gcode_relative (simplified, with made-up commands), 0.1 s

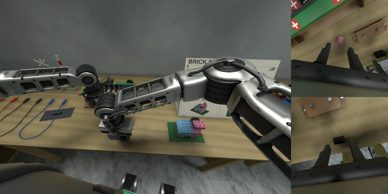R 260 153 44, 0 0 -100, 12 -99 0, 50. L 357 278 64, 0 0 -100, -52 -85 0, 46. Base. Head 12 46. Camera 118 17 467, 67 15 -72, 21 -98 0

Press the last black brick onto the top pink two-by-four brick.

T1 G91 G1 X0.0 Y0.2 Z-6.3
